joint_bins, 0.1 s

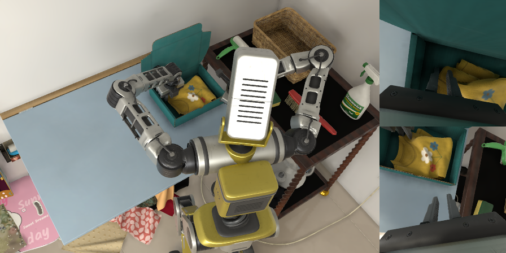R joints 122 29 -115 128 -98 69 50, 392 -80 133, 41 1 -91, 69 -66 30, 21. L joints 99 28 -116 89 -92 64 -98, 521 136 19, 18 1 -98, 35 -93 5, 18. Torso joints 320. Base. Camera -592 379 1460, 54 -17 -82, -21 -98 7

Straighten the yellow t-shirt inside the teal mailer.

128 128 128 128 128 128 128 48 127 127 128 127 128 128 128 33 128 128 128 128
